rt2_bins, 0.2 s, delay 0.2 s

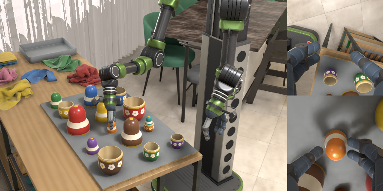R 598 35 58, 0 0 -100, -50 -87 0, 39, tips 0 -29 145, 12 28 147, -12 27 147. L 383 479 174, 0 0 -100, 98 17 0, 50, tips 0 35 146, 12 -33 147, -12 -33 147. Base. Camera 1256 1343 977, -48 -74 -47, -84 54 0

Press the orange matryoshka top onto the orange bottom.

0 127 128 127 128 128 128 209 128 129 128 128 127 128 128 127 128 128 128 128 128 128 128 152 128 128 128 128 128 128 128 128 128 128 128 128
